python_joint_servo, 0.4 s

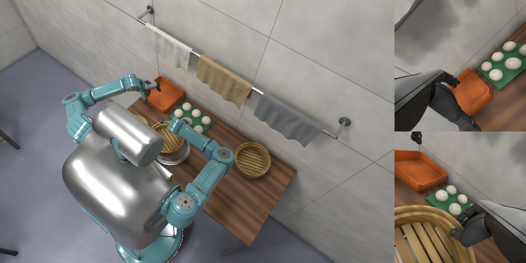R joints 74 2 -97 88 -143 77 -84, 447 90 85, -10 12 -99, 99 1 -10, 6, tips 24 37 123, 24 61 125, 4 56 122. L joints 28 56 -24 118 41 -76 37, 478 325 163, 0 0 -100, -100 0 0, 96, tips 15 12 123, 21 -106 124, 4 -106 125. Torso joints 366. Base. Camera -130 -379 1372, 42 27 -87, 62 -79 6
right.servo_j([1.284, 0.038, -1.686, 1.542, -2.495, 1.345, -1.459])
right.gripper.move(0.006)
right.move_thumb(0.024, 0.037, 0.123)
right.move_index(0.024, 0.061, 0.125)
right.move_middle(0.004, 0.056, 0.122)
left.servo_j([0.486, 0.983, -0.419, 2.055, 0.719, -1.333, 0.649])
left.gripper.move(0.096)
left.move_thumb(0.015, 0.012, 0.123)
left.move_index(0.021, -0.106, 0.124)
left.move_middle(0.004, -0.106, 0.125)
torso.move(0.366)
base.move(0.000, 0.000, 0.000)

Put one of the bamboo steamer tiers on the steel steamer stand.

right.servo_j([1.262, 0.136, -1.694, 1.671, -2.590, 1.299, -1.380])
right.gripper.move(0.000)
right.move_thumb(0.018, 0.066, 0.108)
right.move_index(0.020, 0.039, 0.116)
right.move_middle(0.004, 0.048, 0.119)
left.servo_j([0.486, 0.983, -0.419, 2.056, 0.718, -1.334, 0.649])
